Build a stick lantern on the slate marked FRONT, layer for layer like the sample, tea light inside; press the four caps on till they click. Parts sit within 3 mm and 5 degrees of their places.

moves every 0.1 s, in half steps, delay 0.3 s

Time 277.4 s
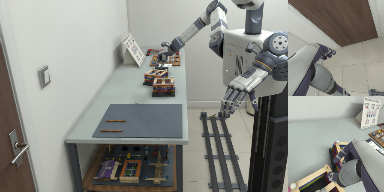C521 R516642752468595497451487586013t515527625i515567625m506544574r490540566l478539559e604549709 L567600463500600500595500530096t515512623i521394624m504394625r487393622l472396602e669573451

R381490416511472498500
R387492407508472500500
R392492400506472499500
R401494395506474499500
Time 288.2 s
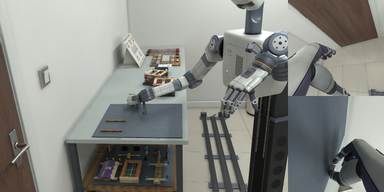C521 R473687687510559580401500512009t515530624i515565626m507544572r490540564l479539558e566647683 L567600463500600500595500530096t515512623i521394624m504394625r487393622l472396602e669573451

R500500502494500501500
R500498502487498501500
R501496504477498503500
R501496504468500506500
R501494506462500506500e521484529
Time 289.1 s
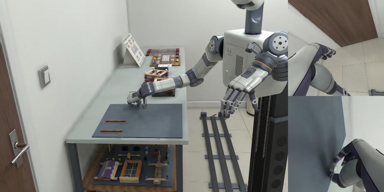C521 R473687687507575566401499512013t515528624i515567626m507544574r490540566l478539559e569645687 L567600463500600500595500530096t515512623i521394624m504394625r487393622l472396602e669573451

R502496509462500506500
R502496509462498506500
R502496509460498506500
R500498508460500506500
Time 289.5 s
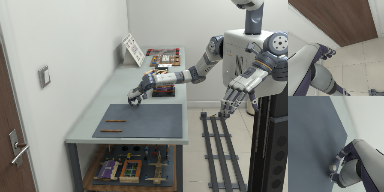C521 R473686688503591542401498512013t515528624i515567626m507544574r490540566l478539559e574643692 L567600463500600500595500530096t515512623i521394624m504394625r487393622l472396602e669574451

R500498508464500507500
R501500506472500504500
R501500504481500502500
hold
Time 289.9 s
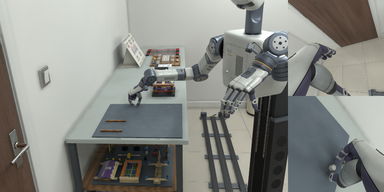C521 R473686688499599515401497512013t515528624i515567626m507544574r490540566l478539559e579641695 L567600463500600500595500530096t515512623i521394624m504394625r487393622l472396602e669574451

hold
hold
hold
Rt500505500i501493499
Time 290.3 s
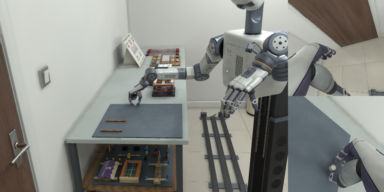C521 R473686689497600500401497512013t515528624i515567626m507544574r490540566l478539559e581641695 L567600463500600500595500530096t515512623i521394624m504394625r487393622l472396602e669574451

hold
Ri501494500
Rt500504500i500496500
Rt500503500i500496500
Rt500504500i500495500
Rt500501499i500498499r500500499
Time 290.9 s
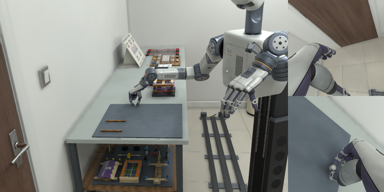C521 R473686689497600501401497512005t515532624i516561625m507544574r490540566l478539559e581641695 L567600463500600500595500530096t515512623i521394624m504394625r487393622l472396602e669574451

Rm500500499l500500499
Rm500500498r500500498
Rl501500498
hold
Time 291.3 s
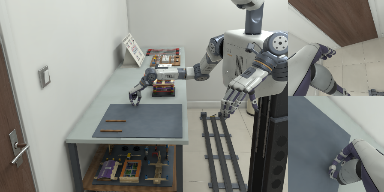C521 R473686689497600501401497512003t515533625i516559626m507544574r490540566l478539559e581641695 L567600463500600500595500530096t515512623i521394624m504394625r487393622l472396602e668574451

hold
R502484500
R502466502
R507440516500506502500
R518426532500512500500
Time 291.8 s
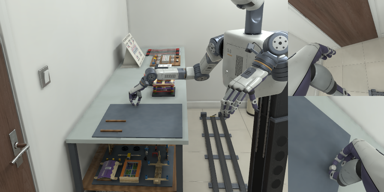C521 R473686689497600501401497512004t515532624i516559625m507544572r490540564l479539557e581641695 L567600463500600500595500530096t515512623i521394624m504394625r487393622l472396602e668574451

R531428558500522500500
R539436576500530500500
R545446585500534500500
R545448587500534500500
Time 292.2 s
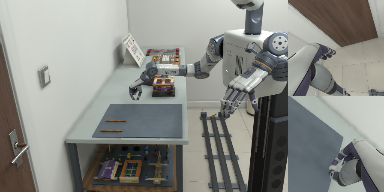C521 R475675692496600501401496516004t515532624i516559625m507544572r490540564l479539557e583637698 L567600463500600500595500530096t515512623i521394624m504394625r487393622l472396602e669574451

R545450589500530498500
R543452587500526498500
R538460573500530498500
R534470562500534500500
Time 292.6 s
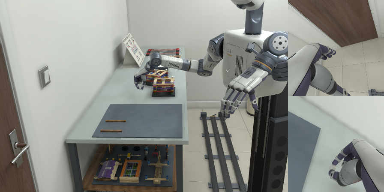C521 R484663708496600501408496538004t515532624i516559625m507544572r490540564l479539557e589635701 L567600463500600500595500530096t515512623i521394624m504394625r487393622l472396602e669574451

R534482562500536500500e509494504
R538494573500534498500
R543498585502530498500
R550500594500528500500
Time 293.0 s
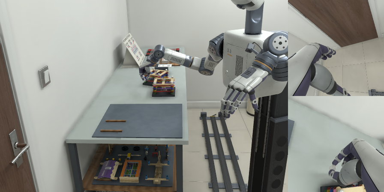C521 R492655724497600501418496557004t515532624i516559625m507544572r490540564l479539557e592634702 L567600463500600500595500530096t515512623i521394624m504394625r487393622l472396602e669574451

R551498599500530500500
R549500596500532500500
R547502590502532498500
R542508580502530498500
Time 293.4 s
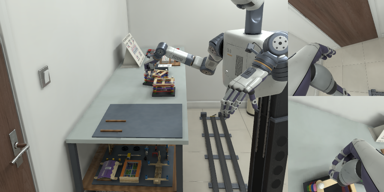C521 R501653740497600502432497574004t515532624i516559625m507544572r490540564l479539557e595634702 L567600463500600500595500530096t515512623i521394624m504394625r487393622l472396602e669573451

R528516553502520498500
R513524525
R505518507
R500508502500500500500
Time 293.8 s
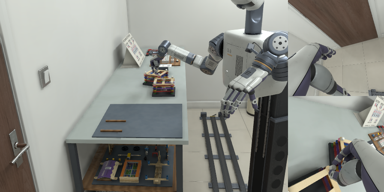C521 R510654759498600503450497587004t515532624i516559625m507544572r490540564l479539557e595633703 L567600463500600500595500530096t515512623i521394624m504394625r487393622l472396602e669573451

hold
hold
hold
R497508495
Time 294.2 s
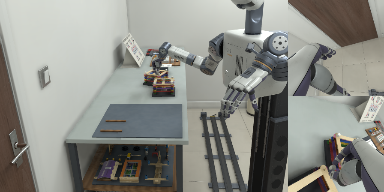C521 R512657763498600503453497588004t515532624i516559625m507544572r490540564l479539557e595633702 L567600463500600500595500530096t515512623i521394624m504394625r487393622l472396602e669573451

R492514490e502500498
R493518492
R496514497
R500514500
R500510500
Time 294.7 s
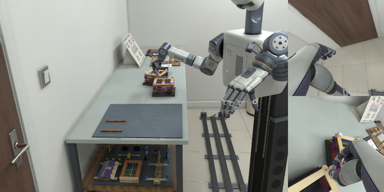C521 R511659762498600503453497588004t515532624i516559625m507544572r490540564l479539557e595634702 L567600463500600500595500530096t515512623i521394624m504394625r487393622l472396602e669573451

R500508500
R500508500
R500508500
R500506500
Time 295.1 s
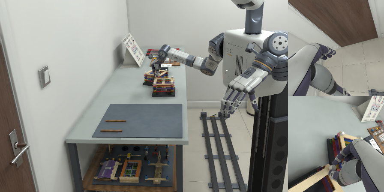C521 R511661761498600503453497588004t515532624i516559625m507544572r490540564l479539557e595634702 L567600463500600500595500530096t515512623i521394624m504394625r487393622l472396602e669573451

Rt501502500i500499500m500500499r500501499
R500502500
hold
hold
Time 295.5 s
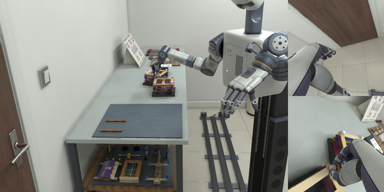C521 R511663761498600503453497588004t515532624i516559625m507544572r490540564l479539557e596635701 L567600463500600500595500530096t515512623i521394624m504394625r487393622l472396602e669573451

hold
R500504500
R500506500t500501500
R500506500i500499500
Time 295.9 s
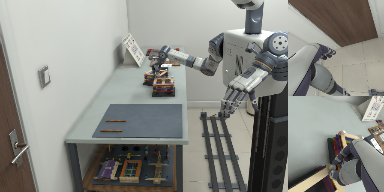C521 R511663761498600503453497588004t515533624i516559625m507544571r490541563l479539557e596635701 L567600463500600500595500530096t515512623i521394624m504394625r487393622l472396602e669573451

Rt500499500i500501500
Rt500497500i500503500
hold
hold
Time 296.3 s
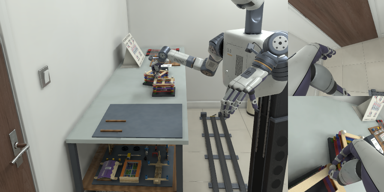C521 R511664761498600503453497588004t515533624i516559625m507544571r490541563l479539557e596635701 L567600463500600500595500530096t515512623i521394624m504394625r487393622l472396602e669573451

Ri499502500m500500501r500500501l500500501
Rm500500502r500500502l500500502
hold
Ri500501500
Rm499500501r500499501
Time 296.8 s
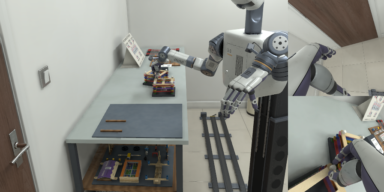C521 R511664761498600503453497588009t515530624i515563625m507544572r490541564l479539558e596635701 L567600463500600500595500530096t515512623i521394624m504394625r487393622l472396602e669573451

hold
R500492500
R500480500
R500468500
R500464500
R500472500
hold
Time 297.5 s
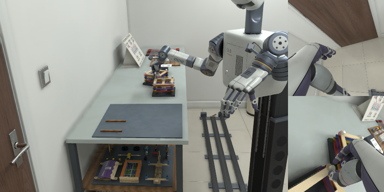C521 R511662761498600503453497588009t515530624i515563625m506544574r490540566l479539559e595635701 L567600463500600500595500530096t515512623i521394624m504394625r487393622l472396602e669573451

hold
hold
hold
Ri500501500
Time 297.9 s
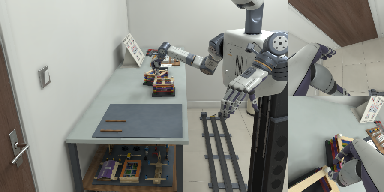C521 R511657761498600503453497588009t515530624i515563625m506544574r490540566l479539559e595633702 L567600463500600500595500530096t515512623i521394624m504394625r487393622l472396602e669573451

R500498500t514505500i500508501m500499504r500500501
Rt538522492i500539498m499509530r499500516l500498505
Rt549541477i502562486m498551551r496526548l497507529
Rt537554462i510566474m498596533r492577548l487540544
Rt505557455i510543474m500596502r493598519l480578524
Rt492537469i508518485r496578489l483575499
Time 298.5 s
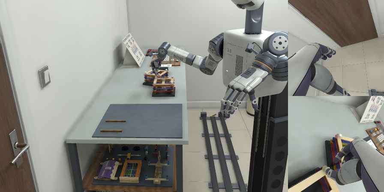C521 R511657761498600503453497588009t530535624i515575627m506543582r490539569l479538560e595633702 L567600463500600500595500530096t515512623i521394624m504394625r487393622l472396602e669573451

Rt494516485i503505495l493543487
Rt498500501i498493507m500501499r500510491l499514490
Rt498485511i492463524m499458518r501482511l500497503
Rt487472514i491429527m500412503r504429513l506461514
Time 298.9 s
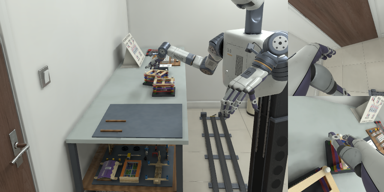C521 R511657761498600503453497588029t563598578i525640601m504644611r483631610l461606598e595633702 L567600463500600500595500530096t515512623i521394624m504394625r487393622l472396602e669573451

Rt475460508i495423517m502405467r507404480l515427497
Rt467457495i499442502m502438453r506424454l516430471
Rt475469493i501472497r504467452l507458460
Rt485483495i499493499r501495476l505489470
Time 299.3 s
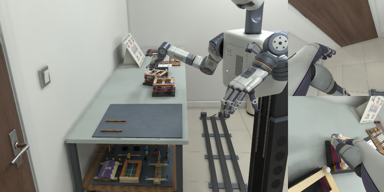C521 R511657761498600503453497588003t556589586i518607623m504605625r484616616l461609597e595633702 L567600463500600500595500530096t515512623i521394624m504394625r487393622l472396602e669573451

Rt494497496i500498500m500499494r500500492l504499488
Rt498499498i500497499m500500495r500500497l501500495
R502502500504500503500t498498498i501496499
R504504501509500508500t499498499r500500499
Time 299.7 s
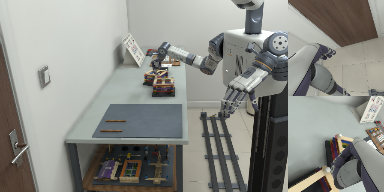C521 R511657761498600503453497588000t524547582i517552626m506543579r490540569l477538565e595633702 L567600463500600500595500530096t515512623i521394624m504394625r487393622l472396602e669573451

R506506499515500515500t499498500
R507508497520500521500
R509510498522500521500e542536468
R509510498522500521500e540534467
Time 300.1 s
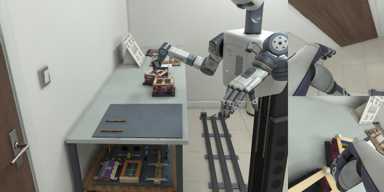C521 R511657761496600506454493588000t521545580i517549625m506543574r490540566l477538560e596634701 L567600463500600500595500530096t515512623i521394624m504394625r487393622l472396602e669573451

R507508497517500518500
R504506499512500513500
hold
R500502500
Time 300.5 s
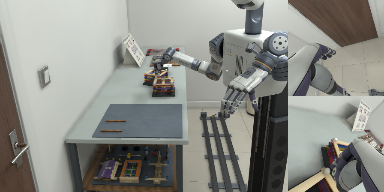C521 R512659762482596520456474586000t521544580i517548625m506543574r490540566l478538560e604641695 L567600463500600500595500530096t515512623i521394624m504394625r487393622l472396602e669573451

hold
hold
hold
R498504500
R496510497
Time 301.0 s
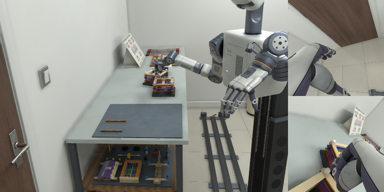C521 R512660762477594525457467584000t521544580i517548625m506543574r490540566l478538560e606644692 L567600463500600500595500530096t515512623i521394624m504394625r487393622l472396602e669573451

R496516497
R500518500
R502520500
R502522500
R502530500
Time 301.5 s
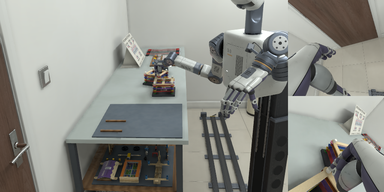C521 R512662761477594525457467584000t521544580i517548625m506543574r490540566l478538560e606645692 L567600463500600500595500530096t515512623i521394624m504394625r487393622l472396602e669573451

R502538500i500499500
R504544501i500498499
R504550503
Ri500497499
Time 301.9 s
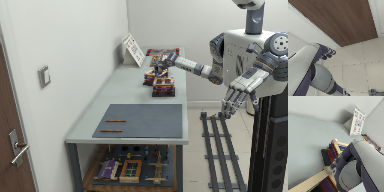C521 R512663761475593526458465584000t521544580i517550625m506543574r490540566l478538560e606646691 L568600463500600500595500530096t515512623i521394624m504394625r487393622l472396602e669573451

hold
R503550505
Ri500496499
Ri500495499
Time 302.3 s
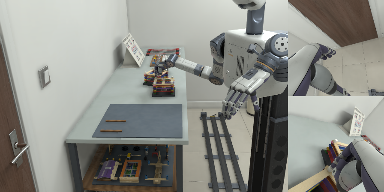C521 R512663761474593527458464583000t521544580i517551626m506543574r490540566l478538560e606647690 L568600462500600501595500530096t515512623i521394624m504394625r487393622l472396602e669573451

R503542505
R503526505i501494498
R507508504i501494498
R518490504497504495500
R545482499498508498500i501493498e531494496
R582482491498514500500
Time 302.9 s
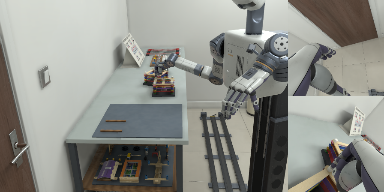C521 R512663761475593526458465584000t521544580i517551625m506543574r490540566l478538560e606647690 L568600463500600500595500530096t515512623i521394624m504394625r487393622l472396602e669573451

R603488485500516500500i499500500
R610496484500518500500i500502501
R595500487500516498500i500502501
R567500492500510498500i500502501
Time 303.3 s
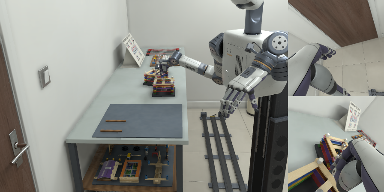C521 R524660760478594526463467587000t521544580i518544623m506543574r490540566l478538560e612646689 L567600463500600500595500530096t515512623i521394624m504394625r487393622l472396602e668573451

R540500496500506500500e530498486
R516500499
hold
hold
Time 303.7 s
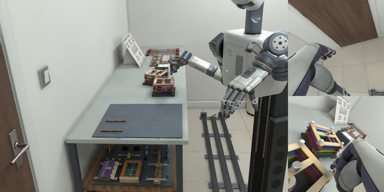C521 R541659758481594529471466590000t521544580i518547624m506543574r490540566l478538560e624649680 L567600463500600500595500530096t515512623i521394624m504394625r487393622l472396602e669573451

hold
hold
R500502500
hold
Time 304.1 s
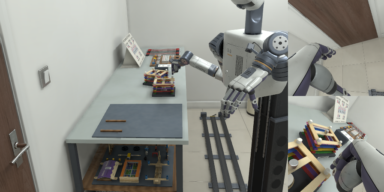C521 R542659758481594529472466590000t521544580i518547624m506543574r490540566l478538560e626648679 L567600463500600500595500530096t515512623i521394624m504394625r487393622l472396602e669573451

hold
R498506500
R496512499
R498516500
R500518500
R500518500
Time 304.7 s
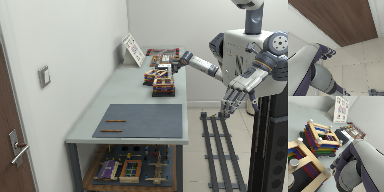C521 R542660758481594529472467590000t521544580i518547624m506543574r490540566l478538560e626649679 L567600463500600500595500530096t515512623i521394624m504394625r487393622l472396602e669573451

R500524500
R502532500i499501500
R502538500496500497500i499501500
R502544502
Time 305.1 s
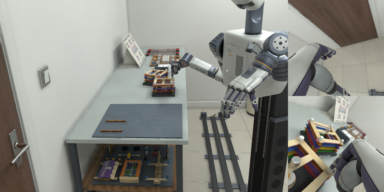C521 R541662757480593530472466590000t521544580i518547624m506543574r490540566l478538560e626650678 L567600463500600500595500530096t515512623i521394624m504394625r487393622l472396602e669573451

R502550502i499502501
R504552503
hold
Ri500499500
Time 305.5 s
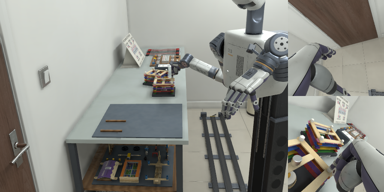C521 R541663757479593531472464589000t521544580i517548624m506543574r490540566l478538560e625650677 L568600462500600501595500530096t515512623i521394624m504394625r487393622l472396602e669573451

hold
Ri500497499
R503544507
R501528506
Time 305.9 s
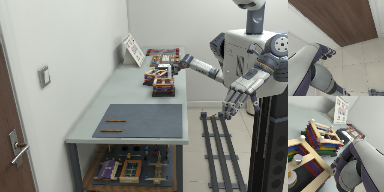C521 R542663757479593531472463589000t521544580i517551625m506543574r490540566l478538560e626651676 L568600462500600501595500530096t515512623i521394624m504394625r487393622l472396602e669573451

R502510502
R499490494495500497500i501495498
R495482464496496497500e513494499
R491482425498490500500e523500480
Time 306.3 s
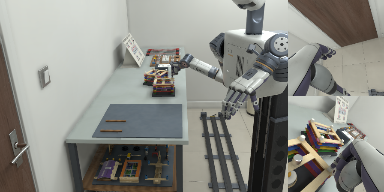C521 R542663757480593530472465589000t521544580i517551625m506543574r490540566l478538560e626651677 L568600462500600500595500530096t515512623i521394624m504394625r487393622l472396602e669573451

R489490396500486500500i500498500e526508463
R487496389500486500500e526514456
R487498405500488500500i500499500
R490500432500490500500i500502501
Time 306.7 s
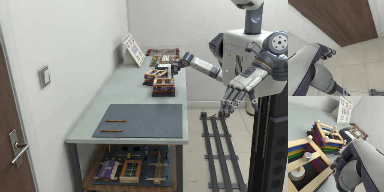C521 R541660747480594527468467589000t521544580i518546624m506543574r490540566l478538560e628650676 L567600464500600500595500530096t515512623i521394624m504394625r487393622l472396602e668573451

R494502460
hold
hold
hold
